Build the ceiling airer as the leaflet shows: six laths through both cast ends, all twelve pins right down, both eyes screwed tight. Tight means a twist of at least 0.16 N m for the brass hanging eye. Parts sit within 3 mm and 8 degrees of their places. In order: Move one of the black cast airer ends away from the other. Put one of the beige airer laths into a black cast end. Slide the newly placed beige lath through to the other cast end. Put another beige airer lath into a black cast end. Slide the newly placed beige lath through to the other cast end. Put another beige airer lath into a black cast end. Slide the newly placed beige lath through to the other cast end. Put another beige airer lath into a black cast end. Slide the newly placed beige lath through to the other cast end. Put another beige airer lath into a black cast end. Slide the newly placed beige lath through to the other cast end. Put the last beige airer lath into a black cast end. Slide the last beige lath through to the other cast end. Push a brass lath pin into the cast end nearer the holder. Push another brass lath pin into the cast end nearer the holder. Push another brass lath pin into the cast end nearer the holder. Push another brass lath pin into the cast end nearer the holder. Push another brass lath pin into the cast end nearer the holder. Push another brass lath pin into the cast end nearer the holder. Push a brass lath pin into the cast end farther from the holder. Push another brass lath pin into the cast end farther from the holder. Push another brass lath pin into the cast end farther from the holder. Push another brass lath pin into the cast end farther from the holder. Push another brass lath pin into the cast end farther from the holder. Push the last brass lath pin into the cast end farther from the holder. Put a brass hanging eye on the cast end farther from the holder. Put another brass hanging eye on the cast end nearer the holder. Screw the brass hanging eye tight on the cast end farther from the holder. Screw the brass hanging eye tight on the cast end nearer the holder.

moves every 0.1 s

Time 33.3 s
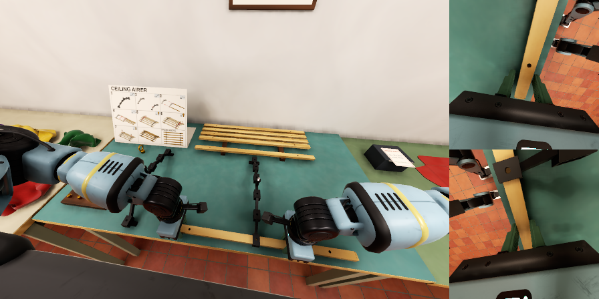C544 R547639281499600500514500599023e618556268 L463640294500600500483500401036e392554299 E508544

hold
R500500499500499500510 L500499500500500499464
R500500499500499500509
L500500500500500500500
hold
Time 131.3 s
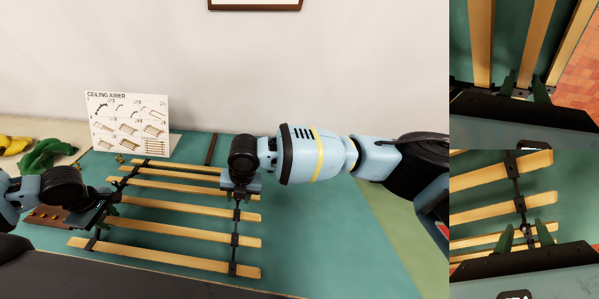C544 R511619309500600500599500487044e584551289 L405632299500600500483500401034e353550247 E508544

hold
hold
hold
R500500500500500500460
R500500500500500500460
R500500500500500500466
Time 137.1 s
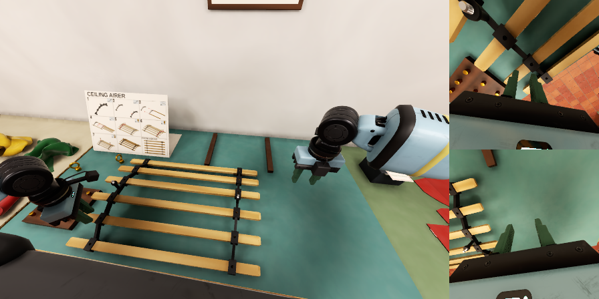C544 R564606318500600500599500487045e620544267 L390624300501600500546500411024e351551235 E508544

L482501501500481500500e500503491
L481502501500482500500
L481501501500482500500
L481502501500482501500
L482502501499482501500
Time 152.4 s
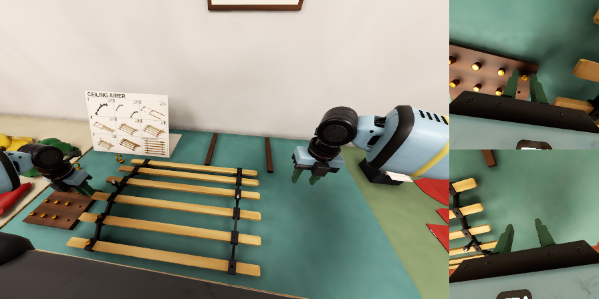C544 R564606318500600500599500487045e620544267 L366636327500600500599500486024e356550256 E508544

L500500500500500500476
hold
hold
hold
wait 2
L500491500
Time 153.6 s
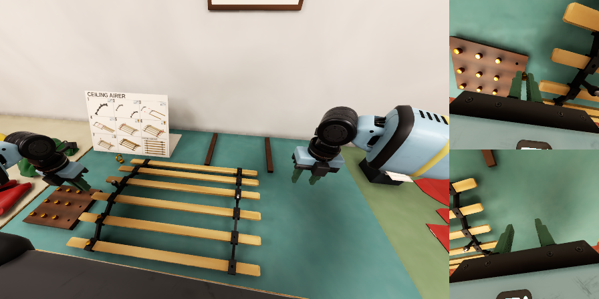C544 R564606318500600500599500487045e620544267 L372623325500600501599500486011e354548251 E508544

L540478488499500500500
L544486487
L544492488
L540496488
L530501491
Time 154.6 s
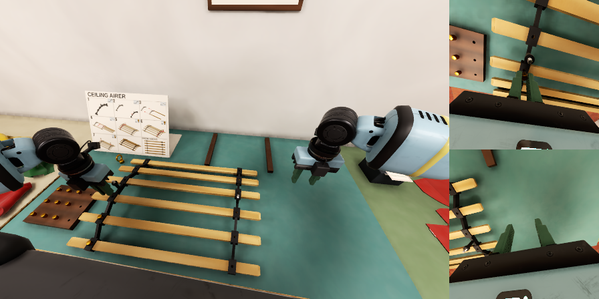C544 R564606319500600500599500487045e620544267 L400617317500600500599500486011e355547254 E508544

L500500500
L500504501
L500508501
L500511501
L499511500
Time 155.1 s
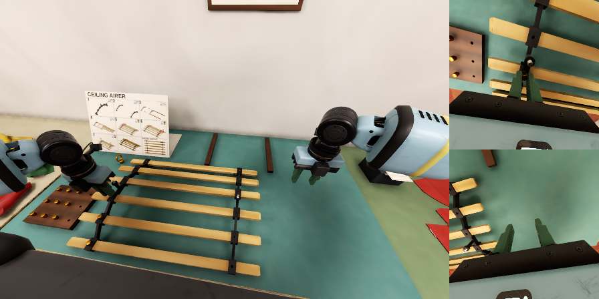C544 R564606319500600500599500487045e620544267 L400620317500600500599500486011e356547255 E508544

L499511500
L500511500
L500507500
hold
hold
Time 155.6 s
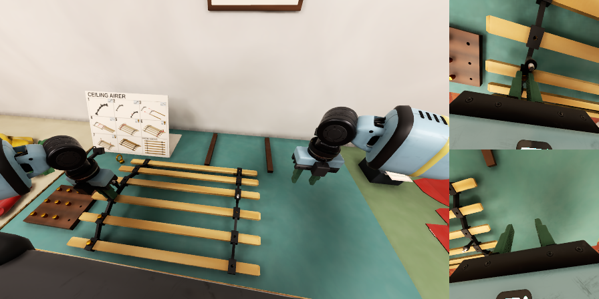C544 R564606319500600500599500487045e620544267 L399623317500600500599500486011e356548256 E508544

L500503500500500500513
L500502500
hold
hold
hold
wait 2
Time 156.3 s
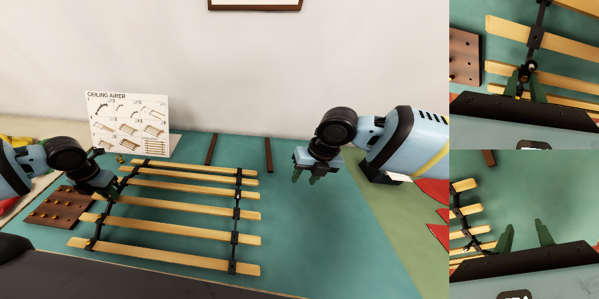C544 R564606319500600500599500487045e620544267 L400624317500600500599500486024e356548256 E508544

L497490501
L492482502
L477487506
L461497510
L452504512
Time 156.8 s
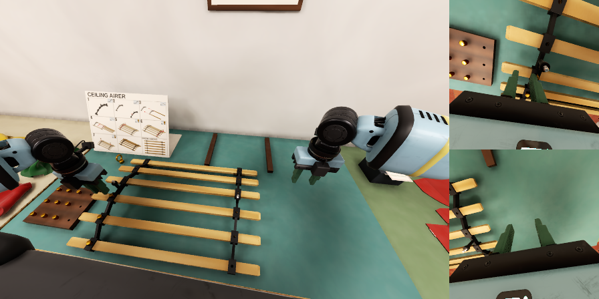C544 R564606319500600500599500487045e619544267 L390619320500600500599500486024e354548252 E508544

L450509512
L450512512
L451514512
L455515511
L459515510
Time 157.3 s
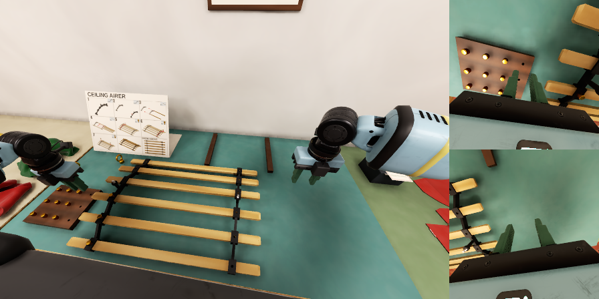C544 R564606319500600500599500487045e620544267 L364625326501600499599499486024e355549252 E508544

L469515508
L481514505
L491508502
L498502501
hold
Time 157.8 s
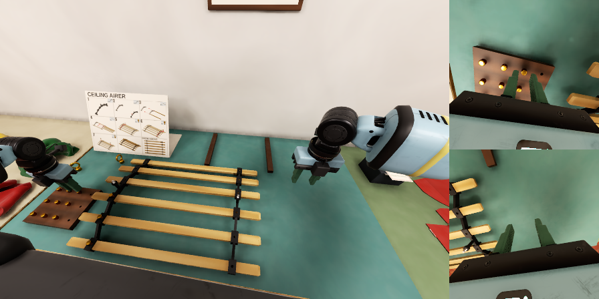C544 R564606319500600500599500487045e620544267 L354631328500600500599500486024e356550255 E508544

hold
L500506500
L500512500
L500514500
L500511500501500500500
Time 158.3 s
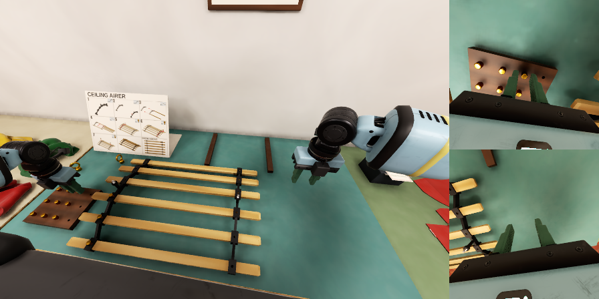C544 R564606319500600500599500487045e620544267 L354635328500600500599500486024e356550257 E508544

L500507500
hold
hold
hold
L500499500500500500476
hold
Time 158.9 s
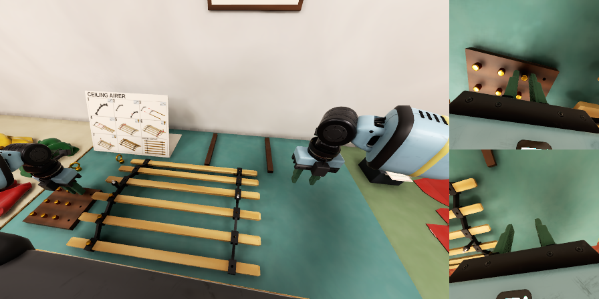C544 R564606319500600500599500487045e620544267 L354636328500600500599500486014e356551257 E508544

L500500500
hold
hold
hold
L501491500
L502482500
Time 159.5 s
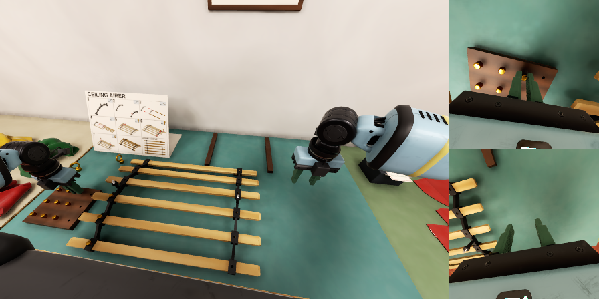C544 R564606318500600500599500487045e620544267 L355634328500600500599500486011e356550256 E508544

L511478502
L522478503
L534477505
L541477505499500500500
L545477506
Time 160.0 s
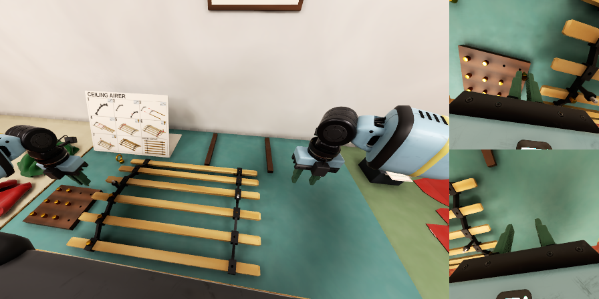C544 R564606319500600500599500487045e620544267 L370621331500600500599500486011e356549256 E508544

L546479506
L546482506
L546485506e507494518
L545492506
L541498506
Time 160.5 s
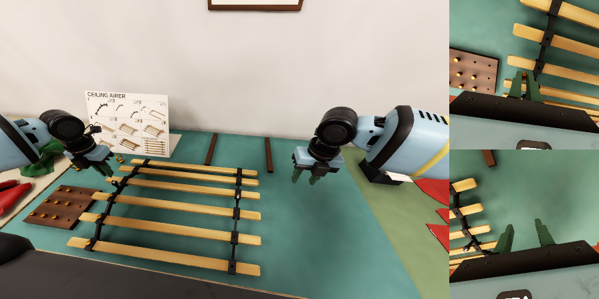C544 R564606319500600500599500487045e620544267 L395614334499600501599501487011e359546264 E508544

L530507504499500499500
L519511503
L508508501
L502503500
L500500500
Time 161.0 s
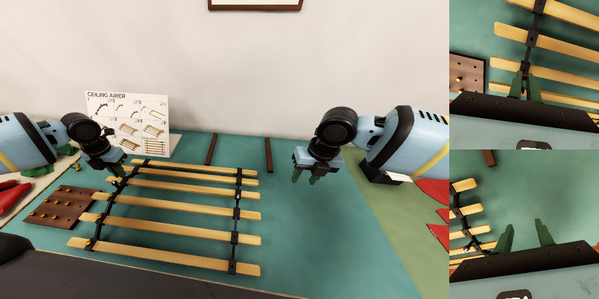C544 R564606319500600500599500487045e620544267 L402617334500600500599500486011e362547269 E508544

hold
hold
L500504501
L500508501
L500511500
L500511500
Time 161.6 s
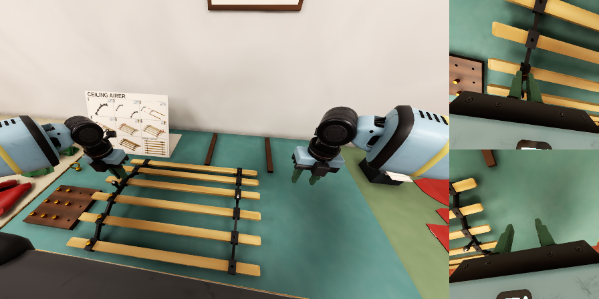C544 R564606319500600500599500487045e620544267 L402621335500600500599500486011e362548270 E508544

L500511500
L500510500
L500506500
hold
hold
L500503500500500500513
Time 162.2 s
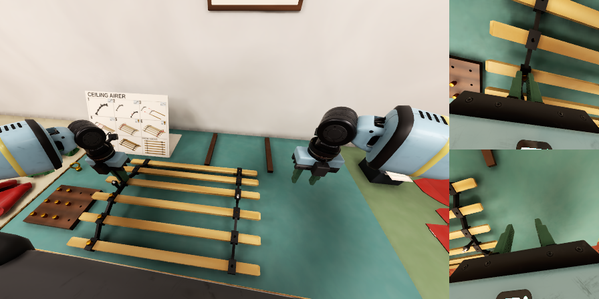C544 R564606319500600500599500487045e620544267 L402623335500600500599500486011e363549271 E508544

hold
L500501500
hold
hold
hold
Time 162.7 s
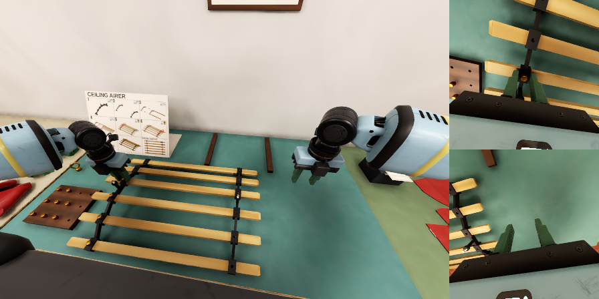C544 R564606319500600500599500487045e620544267 L402624335500600500599500486024e363549270 E508544

hold
hold
L498489500
L495478498
L484474493
L471477488
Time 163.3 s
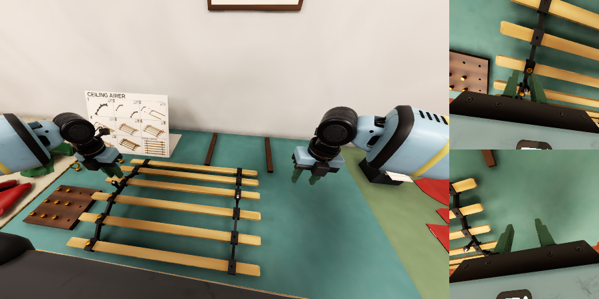C544 R564606318500600500599500487045e619544267 L397615333500600500599500487024e360547267 E508544

L460490485
L455505483
L454515482
L454518482
L455519483
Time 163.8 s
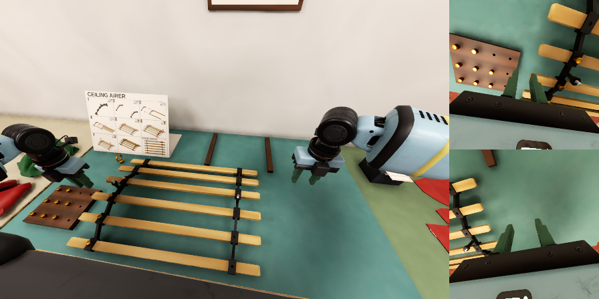C544 R564606318500600500599500487045e620544267 L373620324501600500599499486024e354548251 E508544

L456520483
L459519484
L462518485
L472517489
L482515494501500501500
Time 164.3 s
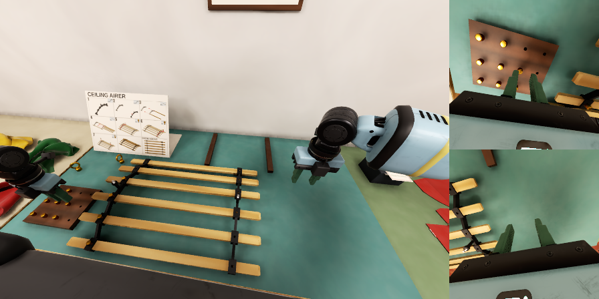C544 R564606319500600500599500487045e620544267 L354630316501600500599499486024e352549243 E508544

L491509497
hold
hold
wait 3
L500499501
hold
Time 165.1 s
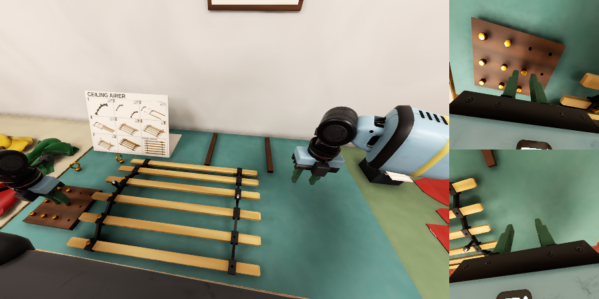C544 R564606319500600500599500487045e620544267 L353631316500600500599500486024e352549243 E508544

hold
hold
L500506500
L501512500
L501514500
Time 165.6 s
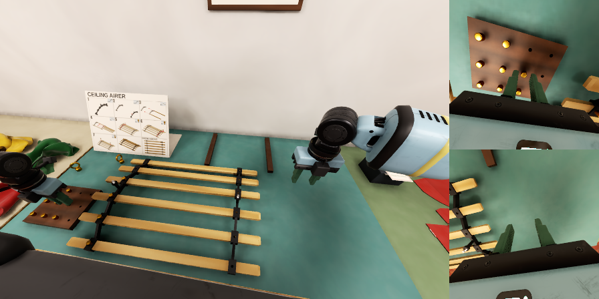C544 R564606319500600500599500487045e620544267 L353634316500600500599500486024e353549244 E508544

L500512500
L500507500
hold
L500500500
hold
L500500500500500500476
hold
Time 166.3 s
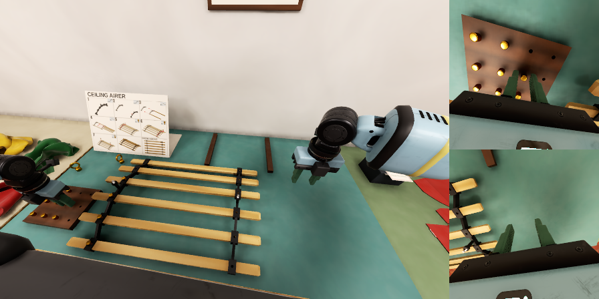C544 R564606319500600500599500487045e620544267 L353637316500600500599500486018e353550245 E508544

hold
hold
hold
hold
L500491500
L502482501
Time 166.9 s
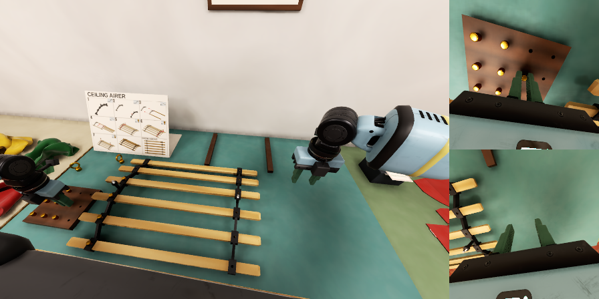C544 R564606318500600500599500487045e620544267 L353635316500600500599500486011e353549244 E508544

L510478507
L521479515
L531480522
L537481525499500500500
L540481527
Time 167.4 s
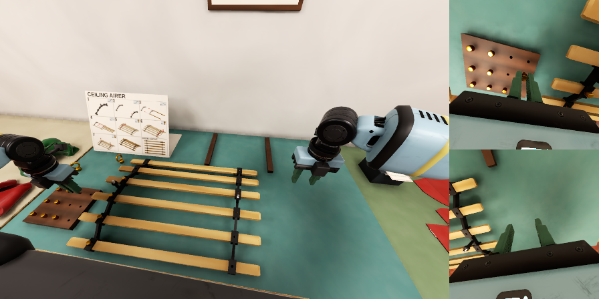C544 R564606318500600500599500487045e620544267 L365624325500600500599500486011e354549250 E508544

L539482528
L540486528500500499500
L542489529e514498534
L541494529e517497536
L542496530
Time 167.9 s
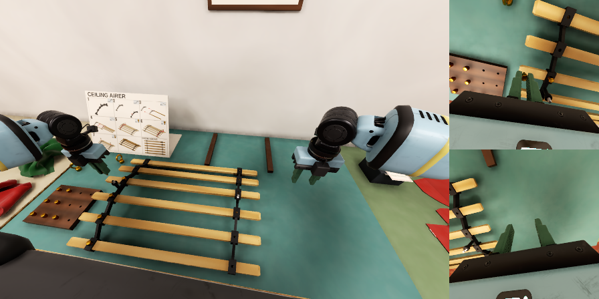C544 R564606319500600500599500487045e620544267 L388617340500600500599500486011e361549268 E508544

L540502527
L535506524
L525511518500500500500
L516512512
L508508505
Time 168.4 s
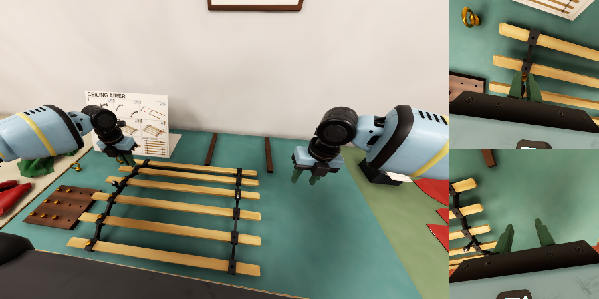C544 R564606319500600500599500487045e619544267 L404620351500600500599500487011e371551282 E508544

hold
hold
hold
L500504501
L499508501
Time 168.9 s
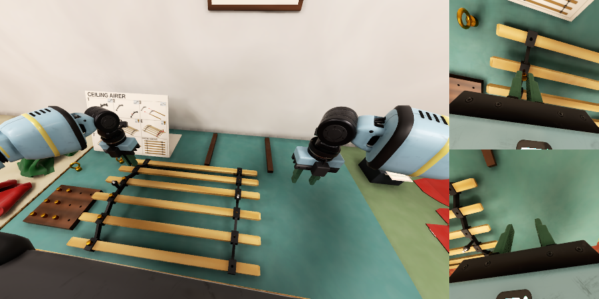C544 R564606319500600500599500487045e620544267 L405622352500600500599500486011e372551283 E508544

L499510500
L500511500
L500511500
L500510500
L500506500
